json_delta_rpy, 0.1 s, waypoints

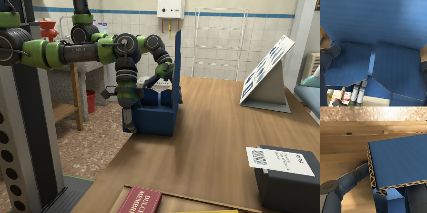R 485 -176 879, 12 12 -99, -10 99 11, 4, tips 0 -11 143, 12 9 144, -12 10 144. L 502 63 898, -4 -60 -80, 100 3 -8, 126, tips 0 82 141, 12 -59 150, -12 -85 140. Base. Camera 715 -779 1206, -23 90 -37, 97 25 3

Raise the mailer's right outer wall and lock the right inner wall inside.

{"right": {"position": {"x": 0.5, "y": 1.8, "z": -2.4}, "rotation": {"roll": -6.4, "pitch": 0.9, "yaw": 1.0}, "grip": 0.00, "thumb": {"thumb_x": 0.0, "thumb_y": 19.8, "thumb_z": -9.8}, "index": {"index_x": 0.0, "index_y": -12.9, "index_z": -5.1}, "middle": {"middle_x": 0.0, "middle_y": -11.9, "middle_z": -5.6}}, "left": {"position": {"x": -1.4, "y": -1.6, "z": -2.6}, "rotation": {"roll": 0.8, "pitch": 0.6, "yaw": -0.2}, "grip": 0.98, "thumb": {"thumb_x": 0.0, "thumb_y": -16.9, "thumb_z": 6.1}, "index": {"index_x": 0.0, "index_y": -0.6, "index_z": -0.4}, "middle": {"middle_x": 0.0, "middle_y": 29.9, "middle_z": 11.0}}, "base": {"forward": -0.1, "left": 0.5, "turn_left": 0.0}}
